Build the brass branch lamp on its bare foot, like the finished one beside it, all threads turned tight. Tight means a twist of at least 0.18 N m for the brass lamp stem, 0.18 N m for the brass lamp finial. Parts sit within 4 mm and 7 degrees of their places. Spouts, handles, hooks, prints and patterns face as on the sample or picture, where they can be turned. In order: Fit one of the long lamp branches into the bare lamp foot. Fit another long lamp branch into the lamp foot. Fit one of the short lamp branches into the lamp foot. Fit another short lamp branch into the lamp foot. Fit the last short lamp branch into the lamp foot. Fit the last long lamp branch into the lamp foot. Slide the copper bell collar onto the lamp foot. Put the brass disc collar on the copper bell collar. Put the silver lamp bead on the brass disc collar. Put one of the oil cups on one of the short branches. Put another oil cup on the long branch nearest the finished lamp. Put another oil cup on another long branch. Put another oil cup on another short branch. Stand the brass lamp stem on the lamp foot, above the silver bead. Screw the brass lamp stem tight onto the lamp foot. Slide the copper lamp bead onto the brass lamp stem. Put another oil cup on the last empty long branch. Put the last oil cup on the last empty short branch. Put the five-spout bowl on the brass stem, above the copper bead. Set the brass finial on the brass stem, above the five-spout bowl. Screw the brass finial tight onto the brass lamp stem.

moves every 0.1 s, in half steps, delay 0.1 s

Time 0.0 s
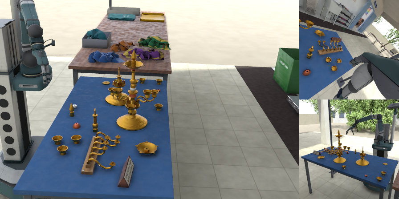C525 R376660641501600501540500408096t515488623i521606624m504606625e325590745

hold
R503498505500498500500
R509494514500496500500
R521488532500492500500
R534484552500488500500
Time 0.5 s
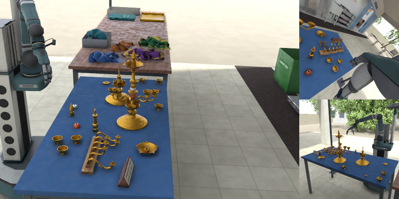C525 R378659643501600500542500409096t515488623i521606624m504606625e325590745

R549482573500482500500
R563480591500474500500
R570482603500470502500
R573486609500468502500
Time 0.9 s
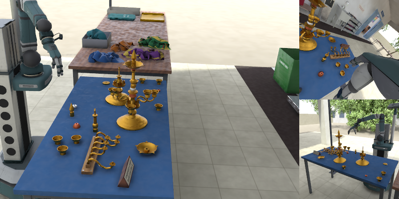C525 R389655660500600500556500417096t515488623i521606624m504606625e322589753

R576492610500466500500
R578498612500466500500
R578502614502466500500
R578506614502466500500
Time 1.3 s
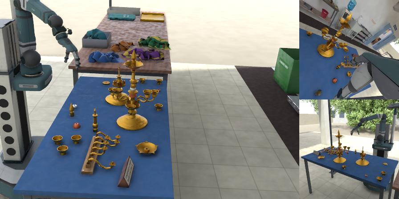C525 R404654683499600499575500434096t515488623i521606624m504606625e316589759

R578512612502468500500
R576518612502468498500
R568520602502472498500
R556520586504478499500
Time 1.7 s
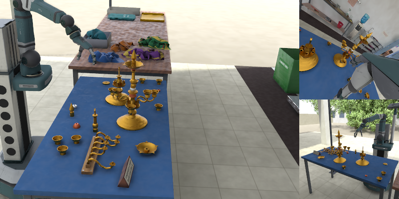C525 R419657705499600499589500454096t515488623i521606624m504606625e315589757

R543518564504486499500
R530512544502490498500
R516506527
R507502513502498500500
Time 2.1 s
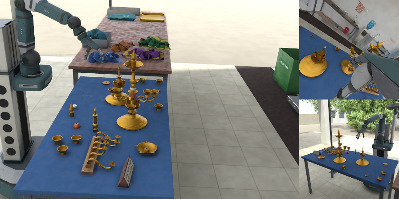C525 R427660717500600500593500463096t515488623i521606624m504606625e318589755

hold
hold
R500500500
R500496500
R500484500e500484500
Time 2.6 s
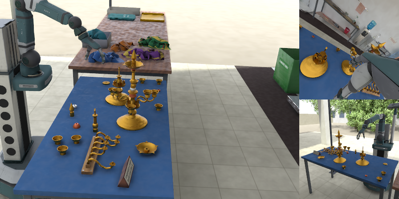C525 R428660718500600501593500464096t515488623i521606624m504606625e319589755

R500468500e500466500
R500456498e500458500
R500450498e498458500
R500452500e498458500
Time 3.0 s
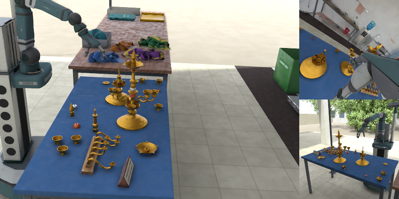C525 R427654718500600501593500463096t515488623i521606624m504606625e318583755

R500456500e500458500
R500458500e500458500
R500462500e500458500
R500462500e500458500
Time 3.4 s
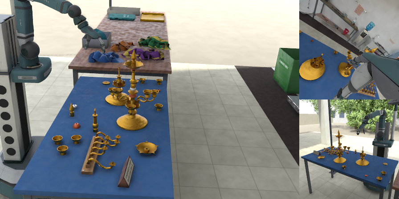C525 R428643717500600501593500463096t515488623i521606624m504606625e318574755

R500462500e500458500
R500472500e502460500
R500488500e502478500
hold
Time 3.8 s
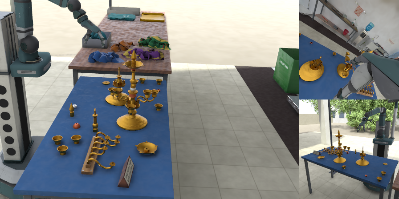C525 R427636718500600501593500463096t515488623i521606624m504606625e318565755

hold
hold
hold
hold
B500500497
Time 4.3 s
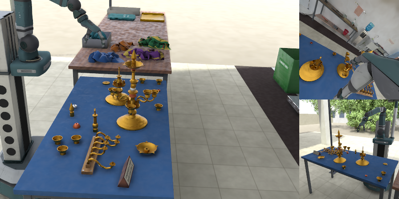C525 R428635718500600501593500463096t515488623i521606624m504606625e319564755

B500500492
B500500486
B500500480
R500500498 B500500474
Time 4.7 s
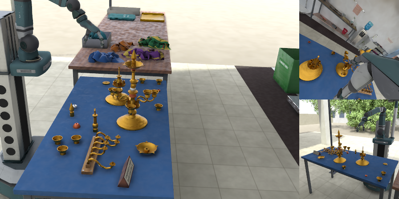C525 R426635714500600501592500461096t515488623i521606624m504606625e319564755

B500500469
B500500463
B500500458
B500500453
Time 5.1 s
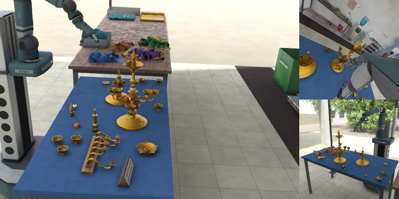C525 R422635702500600501587500451096t515488623i521606624m504606625e319564754

B500500448
B500500444
R500500498 B500500439
B500500435
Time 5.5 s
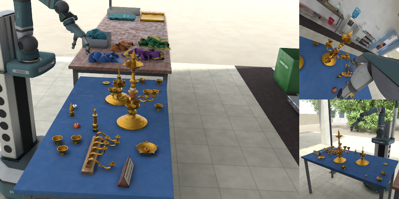C525 R412635684500600501578500438096t515488623i521606624m504606625e319564752

B500500432
R498498500500500500500 B500500429
B500500425
R500500498 B500500423
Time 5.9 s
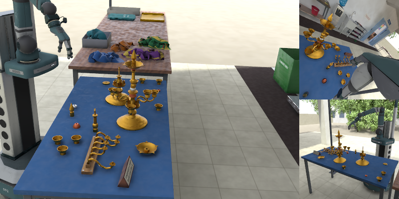C525 R394635663500600501563500423096t515488623i521606624m504606625e318564749

B500500421
B500500419
R498500500 B500500417
B500500416
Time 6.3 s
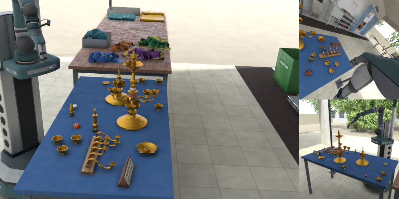C525 R369635644500600501542500409096t515488623i521606624m504606625e317564746

B500500416
B500500416
B500500416
B500500416
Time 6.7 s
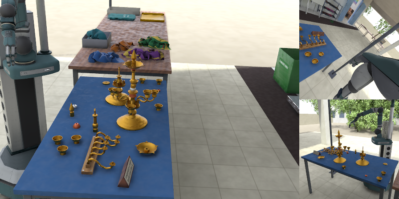C525 R339635631500600500518500402096t515488623i521606624m504606625e314564744

B500500418
B500500420
B500500422
B500500424
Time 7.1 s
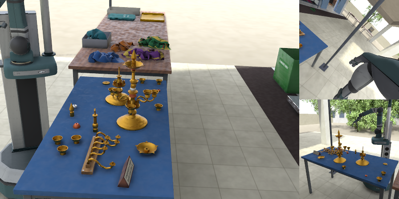C525 R307635627501600500492500400096t515488623i521606624m504606625e312564742

B500500426
B500500429
B500500433
B500500438
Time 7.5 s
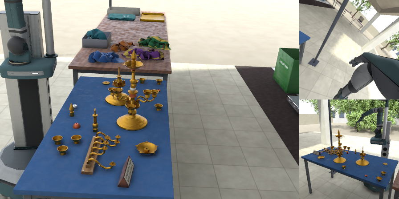C525 R279635630501600500470500405096t515488623i521606624m504606625e309564741

R500500500 B500500442
B500500446
B500500450
B500500455
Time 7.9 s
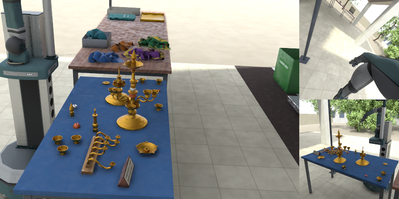C525 R258635637501600500454500411096t515488623i521606624m504606625e307564741

B500500461
R500498500 B500500466
B500500471
R502500500 B500500477
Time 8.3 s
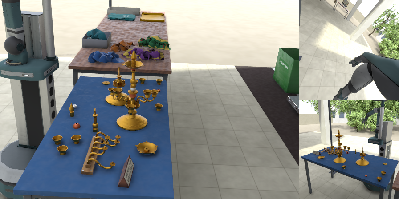C525 R244635643501600500444500417096t515488623i521606624m504606625e305564741

B500500483
B500500489
hold
B502500502
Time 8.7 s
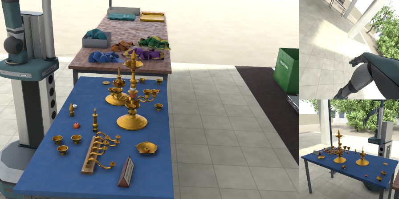C525 R240635646501600500440500420096t515488623i521606624m504606625e304564741

B508500510
B515500519
B523501528
R502500498 B529501536
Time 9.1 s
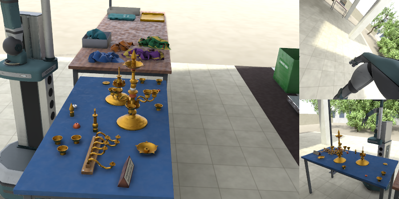C525 R243635639501600500443500418096t515488623i521606624m504606625e304564738

R502500498 B535501542
B541502549
B547502557
R502502498500500500500 B552503563
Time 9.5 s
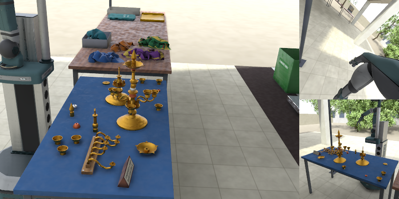C525 R257635615501600500456500410096t515488623i521606624m504606625e304564723

B556504568
B559504572
B562504573
B565505577
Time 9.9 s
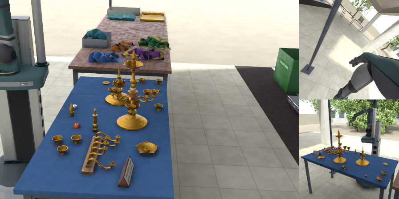C525 R285635582501600500476500403096t515488623i521606624m504606625e307564699

R502500500 B566505580
B566505579
B566505578
B566505578
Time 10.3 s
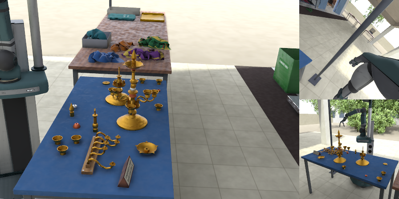C525 R324635553501600500500500400096t515488623i521606624m504606625e317564672

B564505576
B561505573
R500498502 B558504569
B554504563
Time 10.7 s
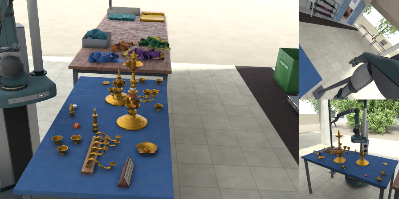C525 R368635535501600500524500403096t515488623i521606624m504606625e333564648

B549503558
B544503552
B538503546
B532502538
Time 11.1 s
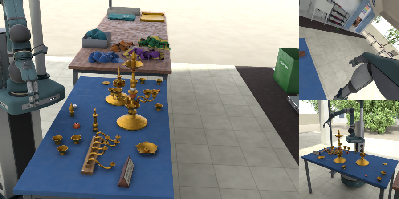C525 R403635528501600501541500409096t515488623i521606624m504606625e349564633

B526502528
R498500500 B519501521
R498500500 B512501513
R496498501
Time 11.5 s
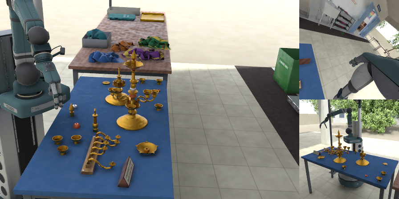C525 R420635527500600501548500412096t515488623i521606624m504606625e359564626

hold
hold
hold
hold
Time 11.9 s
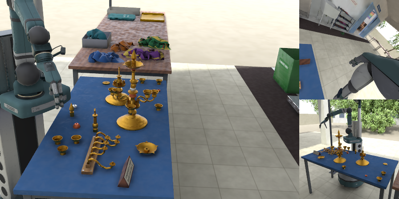C525 R420635527501600500548500412096t515488623i521606624m504606625e360564626

hold
hold
hold
B500500501
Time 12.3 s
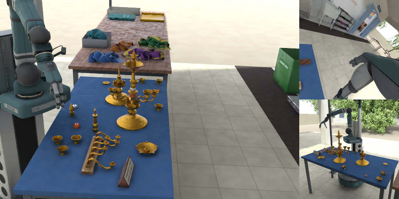C525 R420635527501600500549500413096t515488623i521606624m504606625e360564626

B502500508
B505500522
R502500500 B509500538
R502500502 B512501551
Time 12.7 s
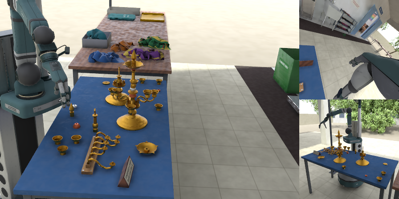C525 R427635530501600501553500415096t515488623i521606624m504606625e361564625

B514501559
B514501561
B513501559
R500500500 B512501553
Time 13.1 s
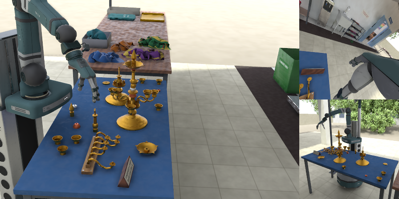C525 R450635543500600501568500427096t515488623i521606624m504606625e367564624

B510500542
B506500527
B502500513
R498498498
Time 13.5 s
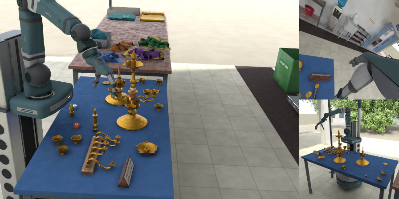C525 R462635552500600501575500434096t515488623i521606624m504606625e372564624

hold
hold
hold
hold
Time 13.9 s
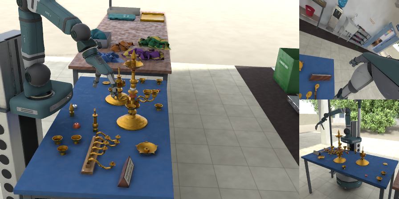C525 R462635553500600501576500434096t515488623i521606624m504606625e372564624

hold
hold
Rm500499500
Ri498500500m500485500
Ri496500500m500453485
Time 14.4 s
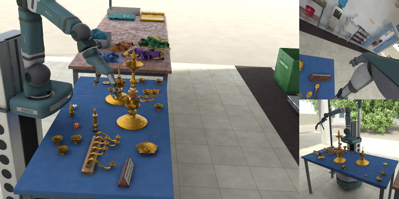C525 R462635553500600501576500435096t515488623i521606624m504606625e372564624

Ri495500500m501445465
Rm502457453
Ri498500500m502481463
hold
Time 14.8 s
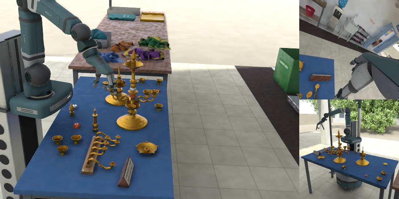C525 R462635553500600501576500435074t515488623i516605624m505549593e372564624

hold
hold
R499506506501496504500
R499512513500490508500
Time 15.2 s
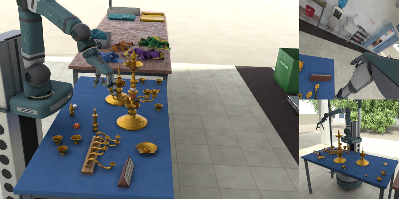C525 R462635553500600501576500435072t515488623i516605624m506543575e372564624

R497522523499480513500
R496534536498472519500t500505501i499495501
R494546548498460527500t500511501i499489501
R495558559497448533500t500514501i500487501
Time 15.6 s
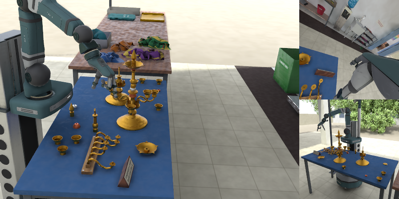C525 R461640558490600499584508446070t515489623i516604624m506543575e372564624

R495568569498436537500t500512498i500487495
R492578575501428541500t500511493i500487488
R493582577501424543500t500513484i501487483
R491584578503420540500t500510484i501490487
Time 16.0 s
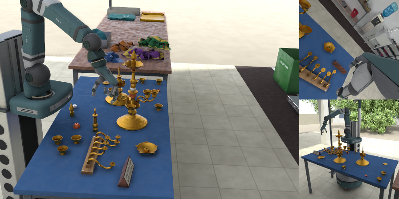C525 R458654571466593487594532488044t516505622i515585620m506543575e377564620

R489586578504420538500t501511489i502490494
R489586578508420537500t501511495i501490498
R489590578510420537500t501510499i501490500
R486592577512420534500t501510499i500495500
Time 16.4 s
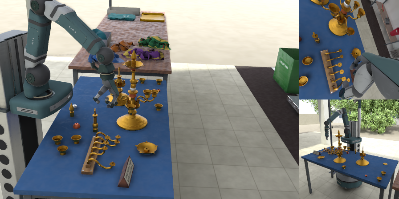C525 R455673587455582465570557543023t516520607i517571608m506543575e390566616

R483596573513422532500t500503500i500499500
R483596569513426530500t500499499i501497498m500500498
R482588559512436526500t500498500i500498500m500501500
R484580549511448522500t500502500m500500501
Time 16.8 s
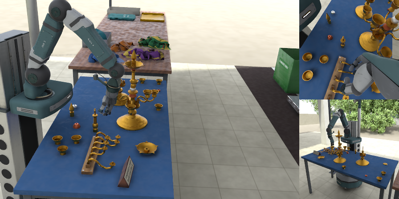C525 R452694603462575446517563576013t517527606i517566607m506543574e410572617

R488570531507464515500m500500501
R495560515506478509500t501504499i501496499m500500499
R497546505503490503500t501508497i502491496m500500497
R498530498t500501499i500498499m499500500
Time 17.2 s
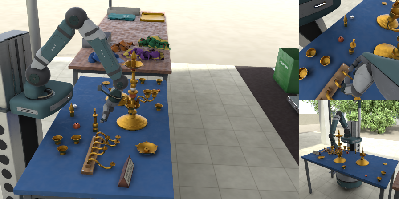C525 R450709612470575441486558580011t517529606i518564608m506544574e425581621

R499514496t500499501i499503501m500500501
hold
hold
hold
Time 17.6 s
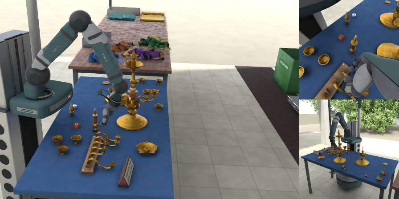C525 R450714612470575441485558580009t517530606i518563607m506544574e428583621

hold
hold
R500508498
R499518496
R501528494
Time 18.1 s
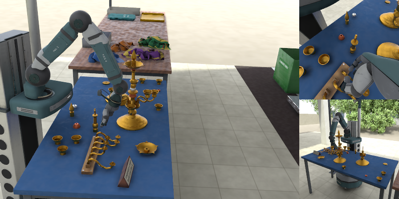C525 R450715612470575441485558580009t517530606i518564607m506544574e428584621

R500532492500502500500
R501528494
R499522496
R500518498
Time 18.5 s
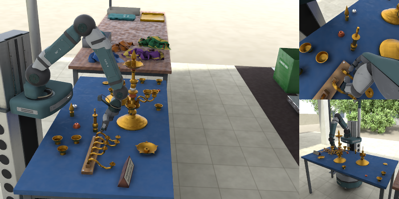C525 R450721610469575441486557581009t517530606i518564607m506544574e432588620

R500512498
R500506498
hold
hold
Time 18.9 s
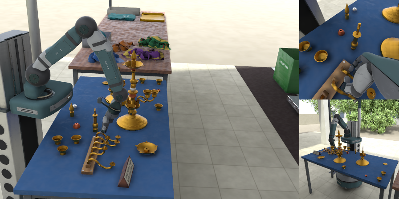C525 R449723610469575441486557581009t518530606i518564607m506544574e434589619

Rt500505500i500495500
hold
Ri501495500
Ri501495500
Rt500501500i501495500
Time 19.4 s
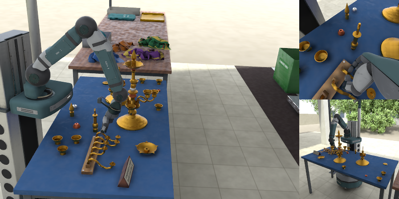C525 R449723610469575441486557581003t518534607i518559608m506544574e434589619

Rt500502500i500495500
Rt500503500i500495500
Rt500501498i500498498
Rt501507495i502493495m500500497
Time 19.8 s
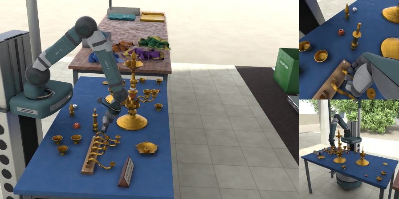C525 R449723610469575441486557581000t517535607i519555609m506544574e434589619

Rt502513492i503488491
Rt502513492i503487491m500500497
R500496500t502514493i503486491m500500497
R500490500500500500500m500500497
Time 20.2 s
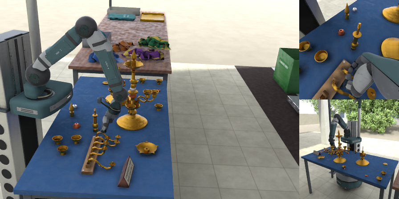C525 R449723610469575441486557581000t517537604i519555607m506544571e434589619

R500484500t502513494m500500497
R500480500m500500497
R502474500
R500466500i503485490m500500497
